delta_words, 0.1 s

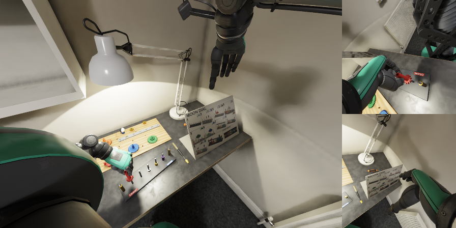R 146 147 369, 0 100 0, 47 0 88, 96, tips 15 -12 123, 21 106 124, 4 106 125, -13 107 122, -28 104 102. L -213 540 243, 4 100 -1, -99 4 14, 3, tips 15 -34 124, 16 -57 125, 6 -45 63, -10 -43 56, -22 -42 51. Base. Camera 671, -1 62 78, 100 2 0

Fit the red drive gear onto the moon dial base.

R right 0 L down 4 close 2t502489496i501511496m500500500r500501500l500500500 B500500500
